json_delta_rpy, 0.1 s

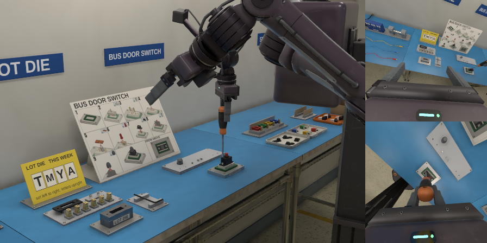R 363 -141 1112, 0 0 -100, 63 -77 0, 31. L 255 463 1328, 73 -23 -64, -16 -97 16, 110. Base. Camera -199 1287 1510, 44 -86 -26, -89 -46 0

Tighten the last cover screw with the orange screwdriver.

{"right": {"position": {"x": 0.7, "y": -0.2, "z": 0.1}, "rotation": {"roll": 0.1, "pitch": -0.2, "yaw": 12.6}, "grip": 0.20}}
